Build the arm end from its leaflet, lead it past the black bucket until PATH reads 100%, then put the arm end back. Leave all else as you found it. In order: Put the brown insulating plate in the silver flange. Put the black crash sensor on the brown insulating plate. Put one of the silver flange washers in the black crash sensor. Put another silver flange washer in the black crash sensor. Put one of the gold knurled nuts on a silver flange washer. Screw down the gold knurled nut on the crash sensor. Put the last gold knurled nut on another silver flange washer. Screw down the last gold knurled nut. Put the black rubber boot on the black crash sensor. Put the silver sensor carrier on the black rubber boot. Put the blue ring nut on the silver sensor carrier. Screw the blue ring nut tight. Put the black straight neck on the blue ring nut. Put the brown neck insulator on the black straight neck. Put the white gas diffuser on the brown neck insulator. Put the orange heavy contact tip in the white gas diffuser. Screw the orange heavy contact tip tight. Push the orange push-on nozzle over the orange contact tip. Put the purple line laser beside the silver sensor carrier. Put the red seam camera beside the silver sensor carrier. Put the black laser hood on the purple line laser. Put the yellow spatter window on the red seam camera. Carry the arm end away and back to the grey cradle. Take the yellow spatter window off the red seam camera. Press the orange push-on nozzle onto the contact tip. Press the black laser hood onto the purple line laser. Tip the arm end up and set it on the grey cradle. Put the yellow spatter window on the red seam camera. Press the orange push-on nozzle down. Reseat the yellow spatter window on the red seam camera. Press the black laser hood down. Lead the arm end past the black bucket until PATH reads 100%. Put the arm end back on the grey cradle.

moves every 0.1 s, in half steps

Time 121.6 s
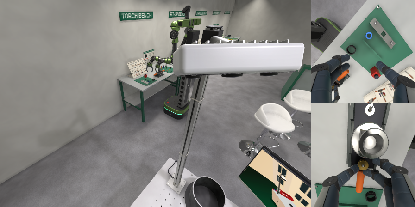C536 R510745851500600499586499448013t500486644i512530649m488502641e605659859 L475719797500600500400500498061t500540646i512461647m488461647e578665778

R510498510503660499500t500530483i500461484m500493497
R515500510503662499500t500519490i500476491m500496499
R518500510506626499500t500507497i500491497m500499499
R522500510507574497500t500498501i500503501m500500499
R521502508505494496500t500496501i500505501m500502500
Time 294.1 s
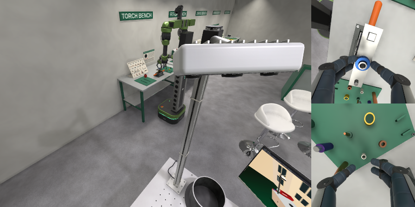C536 R546742925500600500538500408034t500474645i512526646m488525647e600665839 L519729862500600500411500545034t500526644i512478644m488470647e536662768

Lt500500499i500500499
L499500497500496500500t500499500
L501500498500466500500t500499500i500501499
L501500498500438500500
L503498499500438500500i500501500
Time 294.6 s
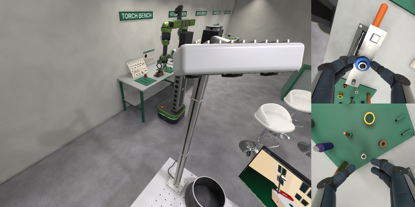C536 R546742925500600500538500408034t500474645i512526646m488525647e600665839 L519729862501600500404501529034t500525644i512479643m488470647e536662770

L500498500502456501500t500500502i500498503m500505500
Lt500493502i500494503m500513500
Lt500498500i500499501m500506498
L498498499500498500500t500491496i500506498m500512496
Lt500485493i500513496m500518494
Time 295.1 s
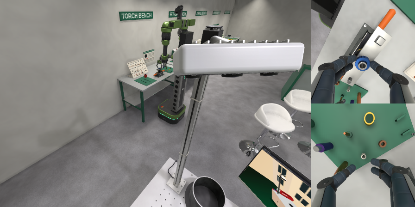C536 R546742925500600500538500408034t500474645i512526646m488525647e600665839 L519729862500600500401500516033t500523644i512478645m488469647e537661774

L500498500500502500500
L501496498500504500500t500484495i500510498m500521495
L501496498502520501500t500485495m500521494
L501496498502536501500
L500496500502552501500
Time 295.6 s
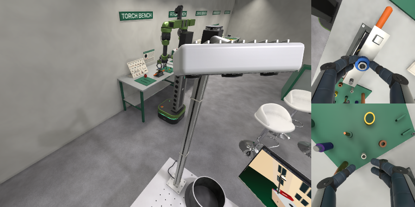C536 R546742925500600500539500408034t500474645i512526646m488525647e600665839 L519729862501600500404501527029t500522644i512481645m488472647e536661772

L502496501502556501500
L502496501502546501500t500485494i500509497m500515496
Lt500483494i500511497m500515496
L503496502
hold
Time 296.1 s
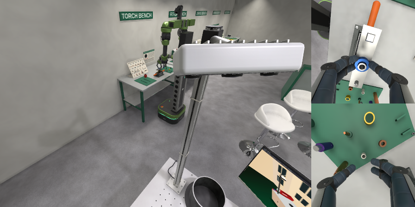C536 R545742925500600500539500408034t500474645i512526646m488525647e600665839 L519729862500600500412500548025t500521644i512480645m488476646e536662768

Li500512496m500511497
hold
L505498503502504501500
L505498503500520500500
L505498503500540500500
L505498503500556500500
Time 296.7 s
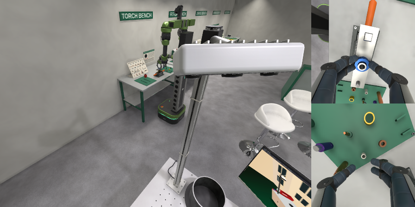C536 R546742925500600500539500408034t500474645i512526646m488525647e600665839 L519729862500600499418501557025t500521644i512480645m488476646e536663767

L506498502502560501500
L506496502503548499500
hold
hold
hold
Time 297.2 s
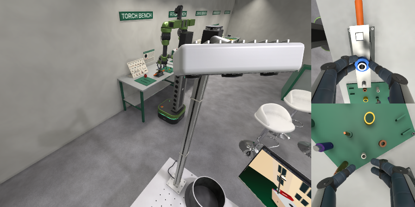C536 R545742925500600500538500408034t500474645i512526646m488525647e600665839 L519729862500600500434500575025t500521644i512480645m488476646e535663764

Li500513495m500510498
hold
Lt500481493i500516494m500513497
Lt500477490i500519492m500516495
L509498501502504501500i500520492m500517495
L509498501502512501500
L509498501502520501500
L509498501500526500500
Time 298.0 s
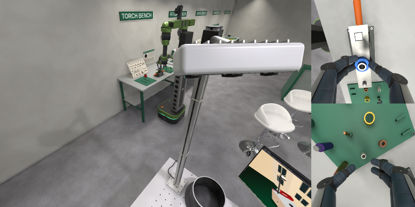C536 R545742925500600500539500408034t500474645i512526646m488525647e600665839 L519729862500600500437500578025t500521644i512480645m488477646e535664763

L509498501500528500500
L508498503500524500500
hold
hold
hold
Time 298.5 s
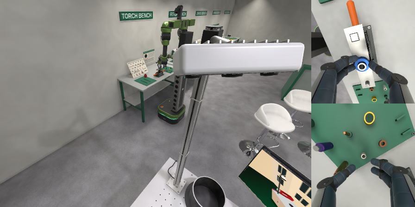C536 R545742925500600500539500408034t500474645i512526646m488525647e600665839 L519729862500600499447500585025t500520644i512480645m488477646e535664762

hold
hold
L509498501501510498500
L509498501501520498500
L509498501501526498500
L509498501503528499500
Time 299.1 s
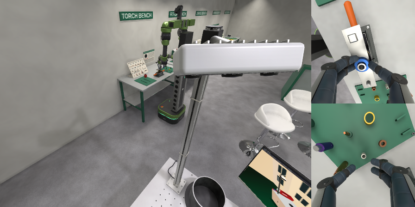C536 R545742925500600500539500408034t500474645i512526646m488525647e600665839 L519729862500600500453500588024t500520643i512481645m488476647e535664761

L508498503502522501500
L508498503502516501500
hold
hold
Lm500519494
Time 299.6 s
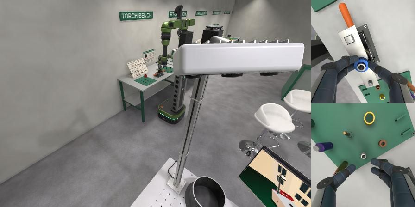C536 R545742925500600500538500408034t500474645i512526646m488525647e600665839 L519729863500600500461500592024t500519643i512482645m488475647e535664761

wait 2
L506500499t500489496i500510496m500510497
L503500499t500499500i500501500m500501500
Lt500501500i500499500m500498500
L502498501t500503500i500498500m500497500
Lt500503500i500497500m500496500
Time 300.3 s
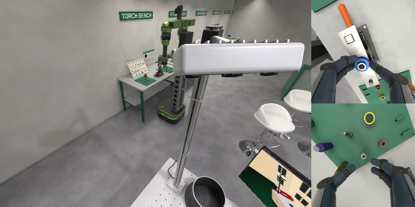C536 R546742925500600500538500408034t500474645i512526646m488525647e600665839 L519729863499600500462500592030t500523644i512479645m488473647e535664761

L501498498501496498500t500505500i500494500
L505498496501466498500t500506501i500493501m500498500
L507500497500432500500i500493501m500500499
L507500497500414500500t500503501
L503498499500414500500t500502501i500499501
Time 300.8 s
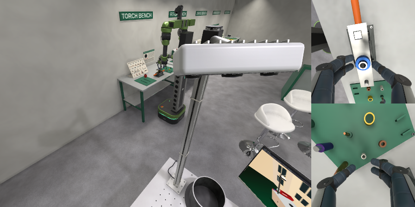C536 R546742925500600500538500408034t500474645i512526646m488525647e600665839 L520729863500600500435500576041t500529645i512470646m488471646e535664763

L500498500502430501500
L501498498500450500500i500501500
L501498498499468502500
L499498497499482502500
hold
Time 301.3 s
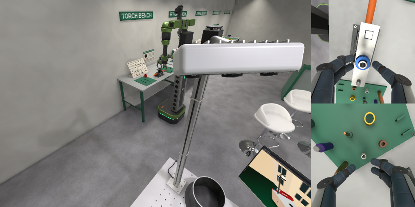C536 R546742925500600500538500408034t500474645i512526646m488525647e600665839 L519729863500600500416500555042t500530645i512471647m488471646e536663767

hold
L501498498
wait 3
L499498497501498498500
L498498496t500496500i500504500m500504500
Lt500488500i500512500m500511500
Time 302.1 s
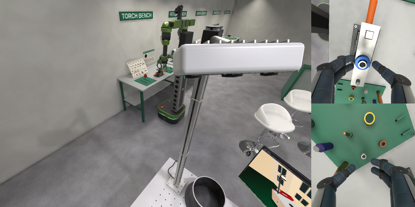C536 R546742925500600500538500408034t500474645i512526646m488525647e600665839 L519729863500600500415500553038t500528645i512473647m488473646e536663767

Li500511500m500511500
Lt500494498i500505499m500505499
Lt500486494i500511495m500509496
L499500497500502500500t500477489i500519492m500517493
Lt500475488i500521492m500518493
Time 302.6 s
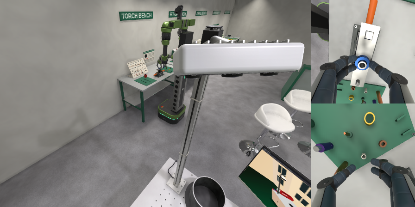C536 R546742925500600500538500408034t500474645i512526646m488525647e600665839 L519729863501600500416500554026t500522644i512478646m488478646e536663767

L499498497502508501500t500475488i500522492m500519493
L501498496502516501500t500476489m500520493
L502498497502520501500
L502498497500522500500
L501498496500516500500
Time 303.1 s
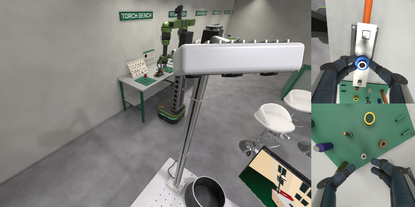C536 R546742925500600500538500408034t500474645i512526646m488525647e600665839 L519729863500600500421500562025t500521644i512478646m488479646e536663766

L501498496
hold
hold
hold
L499498497500508500500t500473488i500524491m500521492
L499498497502514501500t500471486i500526490m500523491
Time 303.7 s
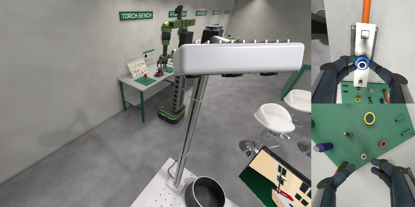C536 R546742925500600500538500408034t500474645i512526646m488525647e600665839 L519729863501600500423500564025t500521644i512478646m488479646e536663765

L499498497502518501500
L499498497502518501500i500526489
L499498497500514500500
L499498497500510500500
hold
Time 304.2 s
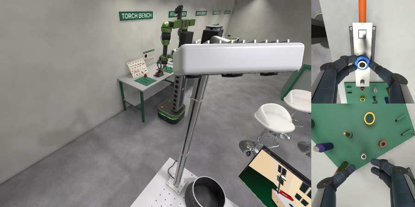C536 R546742925500600500538500408034t500474645i512526646m488525647e600665839 L519729863501600500429500571024t500521644i512478646m488480645e536663764

hold
hold
hold
R507482525500506500500 Lt500485494i500514495m500511496
R516466555500512500500 Lt500499500i500501500m500501500
R526446589500520500500t500503499i500497499m500497499 Lt500501500i500499500m500499500
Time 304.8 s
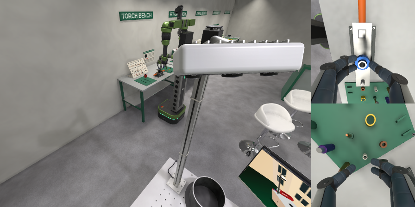C536 R546740928500600500537500407034t500474645i512526646m488525647e599665841 L519729863500600500430500571026t500522644i512478646m488480646e536663764

R532436608500524500500t500499500i500501500m500499500 Lt500502500i500498500m500497500
R536428620500528500500t500503500i500498500m500497500 Lt500503500i500497500m500497500
R537426626500528500500t500499501i500500501m500501501 L499494497t500508500i500493500m500492500
R538426628501530498500m500501500 L496470492t500509501i500493500m500491500
R539428629501528498500m500501500 L486446485t500506501
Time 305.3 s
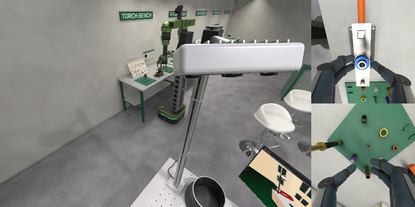C536 R553728950499600500520500402032t500475646i512525647m488524647e594661855 L519728863500600500431500572041t500529645i512471647m488472646e536663764

R539434627501528498500 L460442467500496500500t500503501m500497500
R538444621500526500500 L430456447500490500500
R531466599500522500500 L404482431500486500500
R522488574500516500500 L391504422500484500500
R516504547501510498500 L388520420500484500500
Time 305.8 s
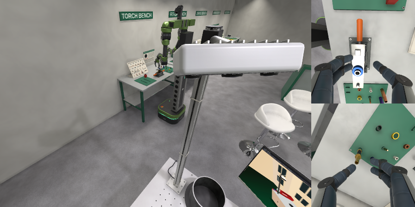C536 R559719972499600499504499400033t500474646i512525647m488524647e590653874 L507721854501600500427500568047t500532646i512468647m488468646e534665756

R509508528 L387528417500484500500
L389532418500484500500
R503502507 L389534418499484502500
L389534418499484502500
R502498501 L389534418499484502500
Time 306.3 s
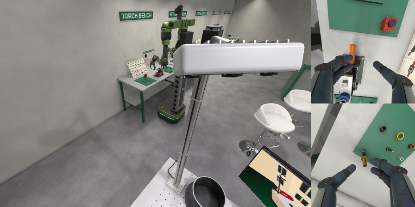C536 R560721976500600500502500400033t500474646i512525647m488524647e589651878 L485727839501600500420501560047t500532646i512468646m488469646e534665750

L391534422501486503500
L396532425501486503500
L409528435501488503500
L425524443
L451514461500494500500
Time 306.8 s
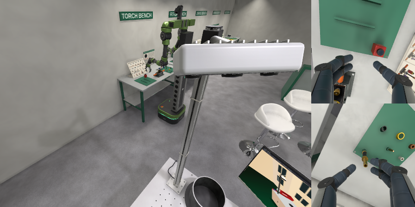C536 R560721976500600500502500400033t500474646i512525647m488524647e589651878 L466733826500600500415500553047t500532646i512468646m488469646e533665749

L473508476
hold
hold
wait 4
R501496496
hold
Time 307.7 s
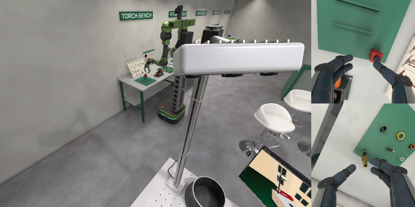C536 R561721976500600500502500400033t500474646i512525647m488524647e589651878 L462734824501600500414501552047t500532646i512468646m488469646e533665749

hold
hold
R495526494
R493556493500502500500
R491582492
R495588494
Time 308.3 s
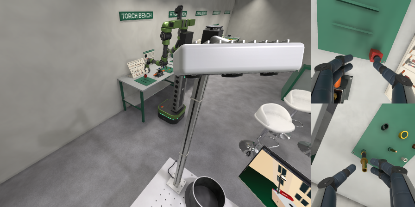C536 R560729976500600499501499400033t500474646i512525647m488524647e588650879 L463734824501600500414500552047t500532646i512468646m488469646e533665749

R499580494
R501562496
R501540496
R501518496
hold
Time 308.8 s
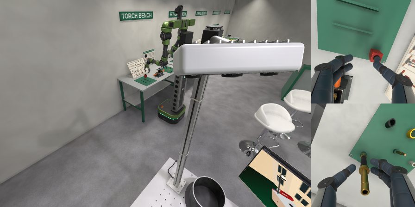C536 R559739975500600500501500400033t500474646i512525647m488524647e587646884 L463734824501600500414501552047t500532646i512468646m488469646e533665749

Rt500505500i500495500m500496500
Rt500513500i500487500m500488500
Rm500488500
Rt500503499i500497499m500498499
Rt500509496i500492497m500493497
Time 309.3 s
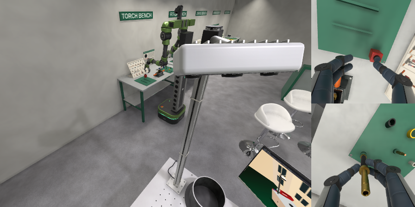C536 R559739975500600500501500400013t500485645i512515647m488515646e587646884 L463734824501600500414501552047t500532646i512468646m488469646e533665749

Rt500516493i500487495m500488495
Rt500521490i500483493m500483494
Rt500515493i500486495m500488496
Rm500488496
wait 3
R501494498
R501484498
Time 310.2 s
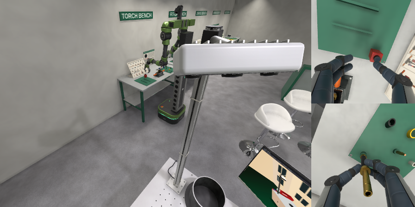C536 R559739975500600500501500400005t500489644i512511646m488512645e587646884 L463734824501600500414501552047t500532646i512468646m488469646e533665749

R501470498
R499456497
R501452496
R501458496t500515493i500487494m500487494
Rt500517492i500485493m500485494
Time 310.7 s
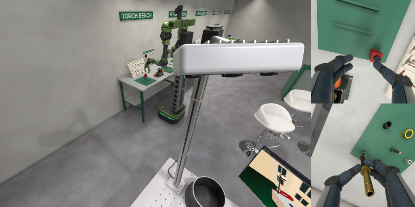C536 R559732975500600500501500400005t500489644i512511646m488512646e588649881 L463734824501600500414501552047t500532646i512468646m488469646e533665749

hold
hold
hold
hold
R490486469
R480476437
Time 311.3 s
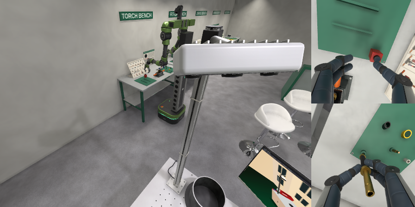C536 R559731975500600500501500400005t500489644i512511646m488512646e588650880 L462734824501600500414501552047t500532646i512468646m488469646e533665749

R468464402
R460458382
R456452370497500501500
R454452366
R455452364
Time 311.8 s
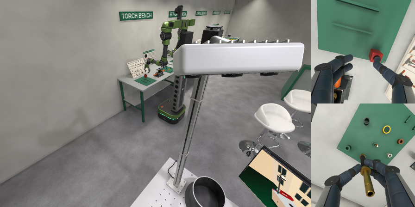C536 R552724955500600500501500400005t500489644i512511646m488512646e591659860 L463734824501600500414501552047t500532646i512468646m488469646e533665749

R454454363
R455454364496500499500
R454452363
R455452364
R454452363
